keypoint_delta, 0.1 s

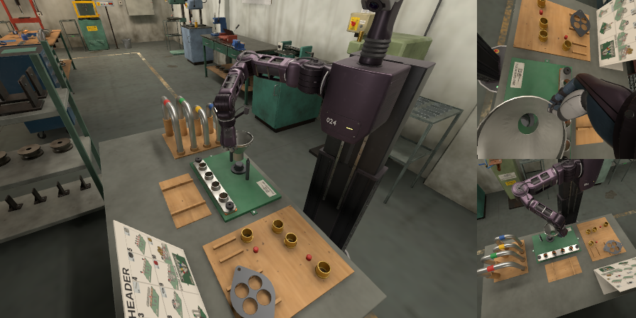R -11 525 783, 15 85 50, -2 51 -86, 0, tips 14 33 104, 18 43 106, 5 43 105, -10 37 102, -24 40 92. Base. Camera 741, 0 60 80, 100 -1 0

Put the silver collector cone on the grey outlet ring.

R487536535518498497514499498t501530483i496476487m499490495r500498499l500500500 B500500500
